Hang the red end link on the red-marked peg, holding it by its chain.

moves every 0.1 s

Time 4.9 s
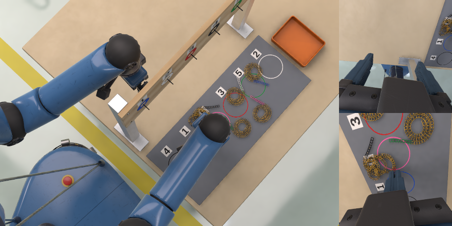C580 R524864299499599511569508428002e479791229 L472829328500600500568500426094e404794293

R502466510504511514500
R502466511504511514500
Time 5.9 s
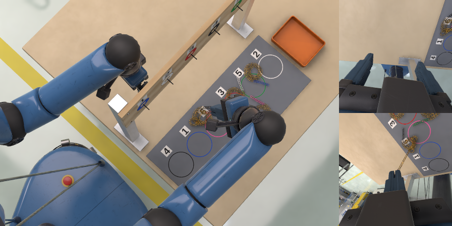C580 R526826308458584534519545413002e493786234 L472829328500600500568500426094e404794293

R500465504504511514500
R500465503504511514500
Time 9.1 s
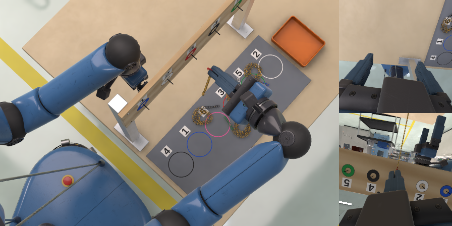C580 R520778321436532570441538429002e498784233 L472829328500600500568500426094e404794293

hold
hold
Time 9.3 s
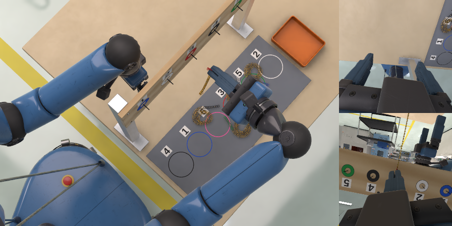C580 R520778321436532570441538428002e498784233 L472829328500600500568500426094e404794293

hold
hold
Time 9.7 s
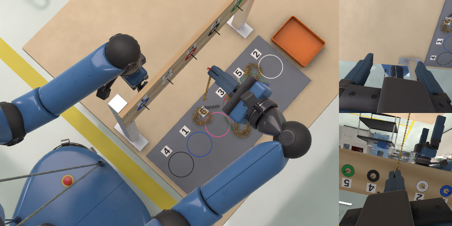C580 R520778321436532570441538428002e498784233 L472829328500600500568500426094e404794293

hold
hold
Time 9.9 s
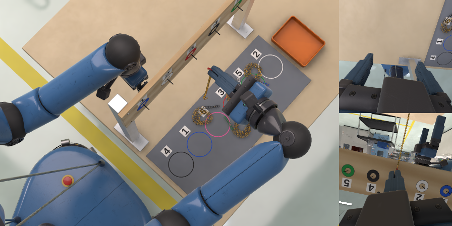C580 R520778321436532570441538428002e498784233 L472829328500600500568500426094e404794293

hold
hold
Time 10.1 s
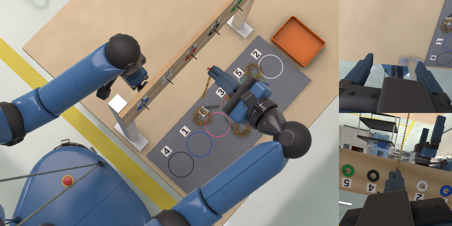C580 R520778321436532570441538428002e498784233 L472829328500600500568500426094e404794293

hold
hold
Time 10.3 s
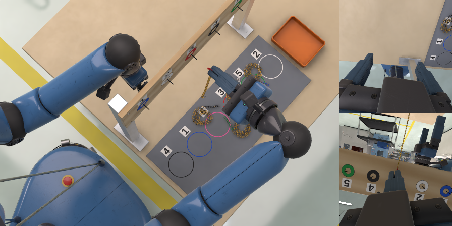C580 R520778321436532570441538428002e498784233 L472829328500600500568500426094e404794293

hold
hold
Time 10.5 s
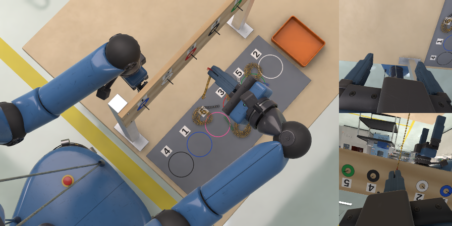C580 R520778321436532570441538428002e498784233 L472829328500600500568500426094e404794293

hold
hold
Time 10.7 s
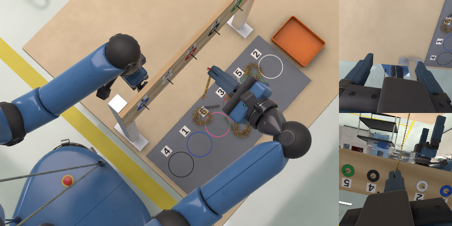C580 R520778321436532570441538428001e498784233 L472829328500600500568500426094e404794293

hold
hold
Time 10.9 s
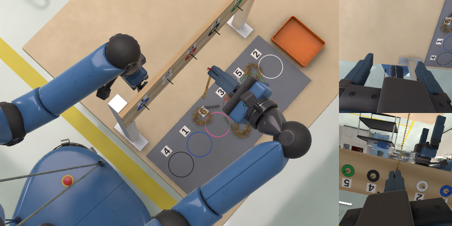C580 R520778321436532570441538428001e498784233 L472829328500600500568500426094e404794293

hold
R498499501
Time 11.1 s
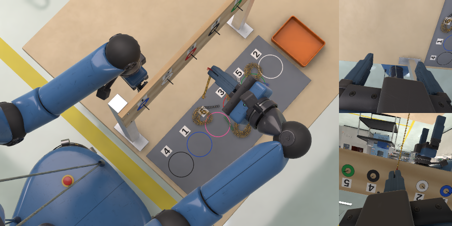C580 R520778321436532570441538428001e498784233 L472829328500600500568500426094e404794293

R495497502
R493496504
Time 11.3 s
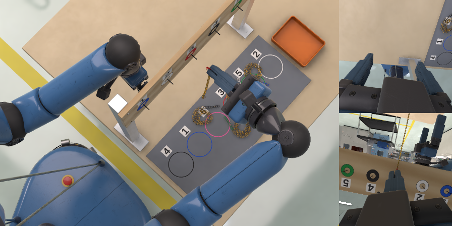C580 R520778321436532570441538428001e497784233 L472829328500600500568500426094e404794293

R491496506
R491498507
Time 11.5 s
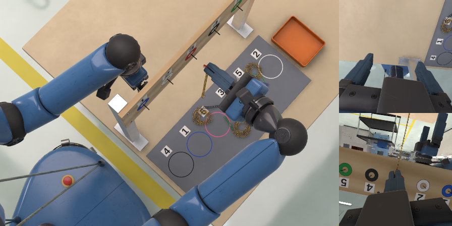C580 R517777322436532570441538428001e497784234 L472829328500600500568500426094e404794293

R492499507
R494499505
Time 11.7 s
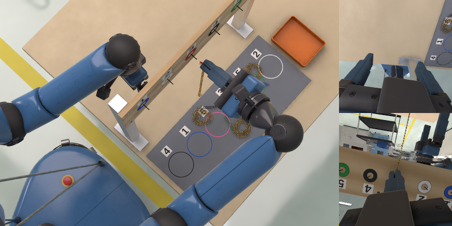C580 R516777324436532570441538428001e496784234 L472829328500600500568500426094e404794293

R496499503
R496499503
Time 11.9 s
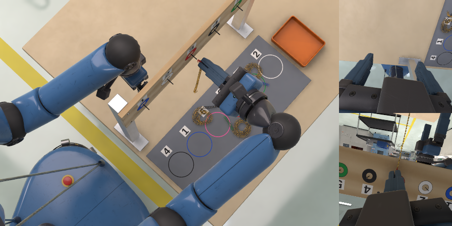C580 R515777325436532570441538428001e495784234 L472829328500600500568500426094e404794293

R495500504
R495500504
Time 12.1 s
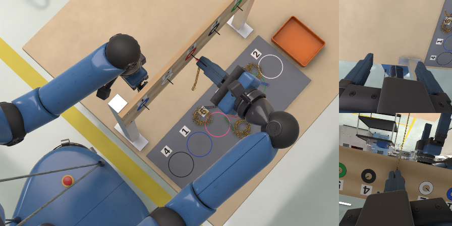C580 R514777326436532570441538428001e495784235 L472829328500600500568500426094e404794293

R496500504
R496500503
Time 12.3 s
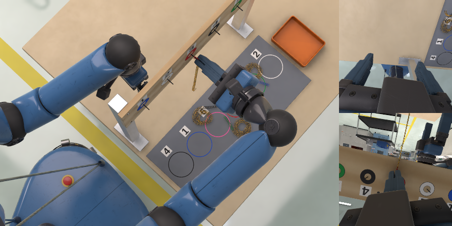C580 R513777327436532570441538428001e495784235 L472829328500600500568500426094e404794293

R497500502
hold
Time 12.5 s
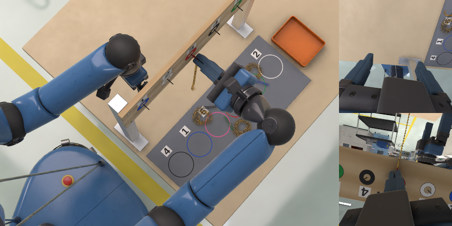C580 R512777327436532570441538428001e494784235 L472829328500600500568500426094e404794293

hold
hold
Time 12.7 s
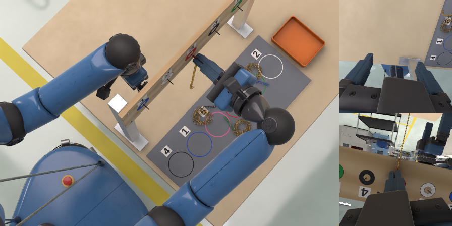C580 R512777327436532570441538428001e494784235 L472829328500600500568500426094e404794293

hold
hold
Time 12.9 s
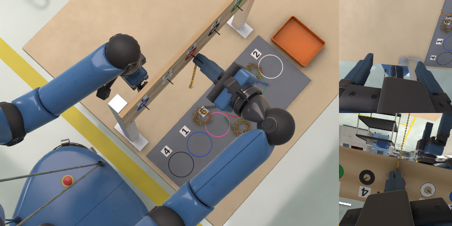C580 R512777327436532570441538428001e494784235 L472829328500600500568500426094e404794293

R499499500
hold
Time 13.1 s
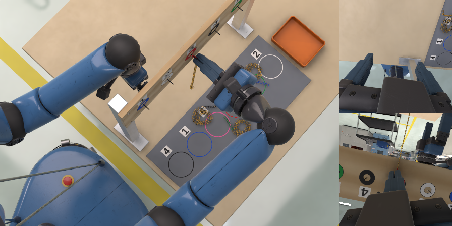C580 R512777327436532570441538428001e494784235 L472829328500600500568500426094e404794293

hold
R500500500
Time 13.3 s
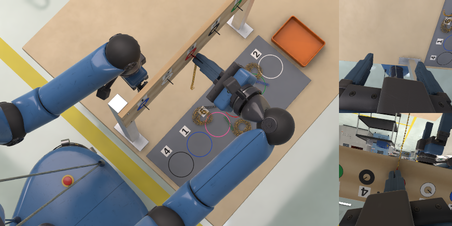C580 R512777327436532570441538428001e494784235 L472829328500600500568500426094e404794293

hold
hold
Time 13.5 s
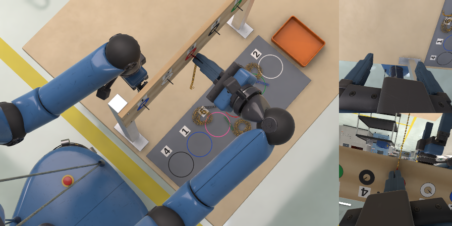C580 R512777327436532570441538428001e494784235 L472829328500600500568500426094e404794293

hold
hold
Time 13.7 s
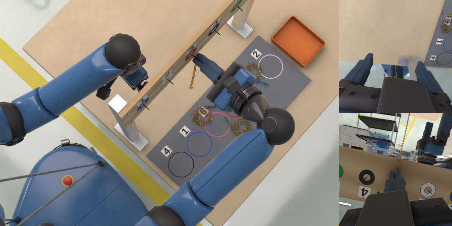C580 R512777327436532570441538428001e494784235 L472829328500600500568500426094e404794293

R500500500
R500501500500500500512
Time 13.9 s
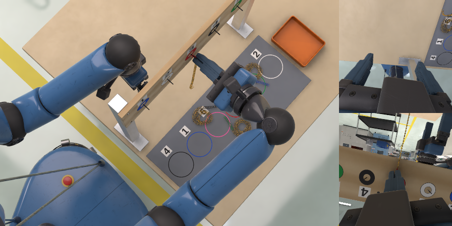C580 R512777327436532570441538428001e494784235 L472829328500600500568500426094e404794293

hold
hold
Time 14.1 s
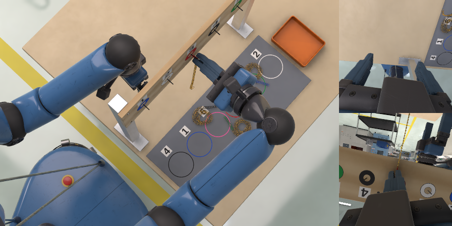C580 R512777327436532570441538428010e494784235 L472829328500600500568500426094e404794293

hold
R500500499500500500508
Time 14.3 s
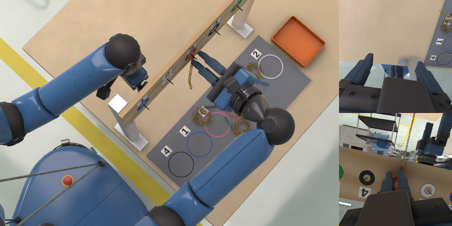C580 R512777327436532570441538428013e494784235 L472829328500600500568500426094e404794293

R503500496
R507499493500500500508
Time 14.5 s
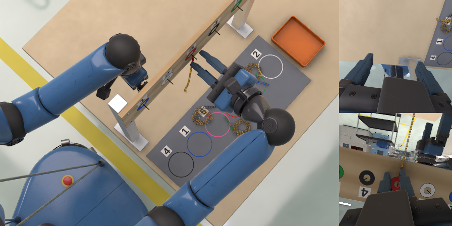C580 R513777327436532570441538428021e494784235 L472829328500600500568500426094e404794293

R513499487
R518500482500500500508
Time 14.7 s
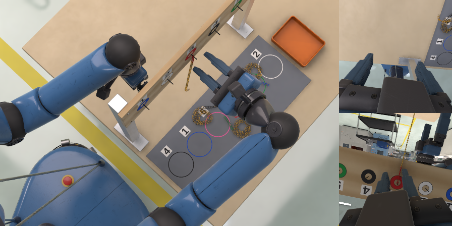C580 R515777324436532570441538428029e496784234 L472829328500600500568500426094e404794293

R521500478
R521499478500500500508
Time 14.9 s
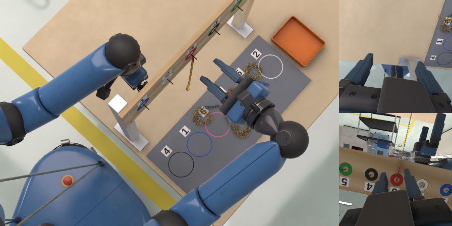C580 R520777319436532570441538429037e497784232 L472829328500600500568500426094e404794293

R517499483
R511500489
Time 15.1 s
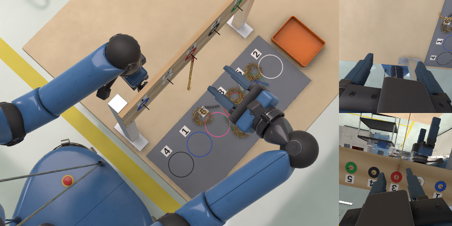C580 R524777315436532570441538429045e499784231 L472829328500600500568500426094e404794293

hold
hold
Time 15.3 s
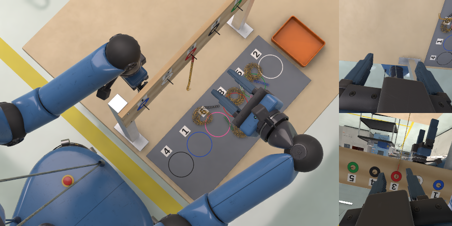C580 R525777314436532570441538429045e500783231 L472829328500600500568500426094e404794293

hold
hold
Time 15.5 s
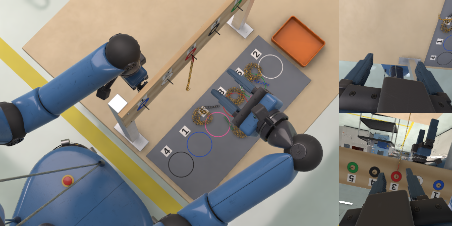C580 R525777314436532570441538428045e500783231 L472829328500600500568500426094e404794293

hold
hold
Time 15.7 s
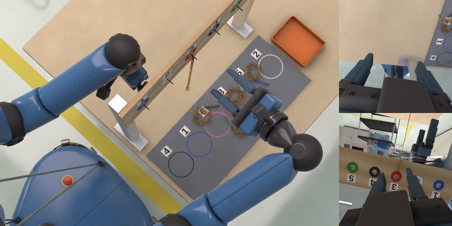C580 R525777314436532570441538428045e500783231 L472829328500600500568500426094e404794293

hold
hold
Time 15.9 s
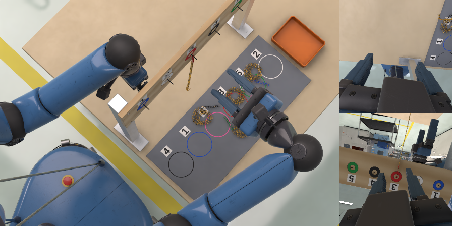C580 R525777314436532570441538428045e500783231 L472829328500600500568500426094e404794293

hold
hold
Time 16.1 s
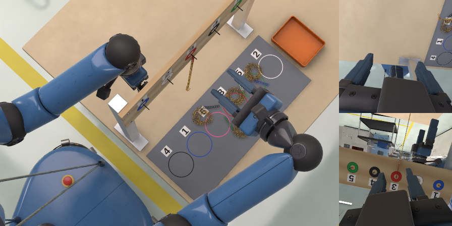C580 R525777314436532570441538428045e500783231 L472829328500600500568500426094e404794293

done
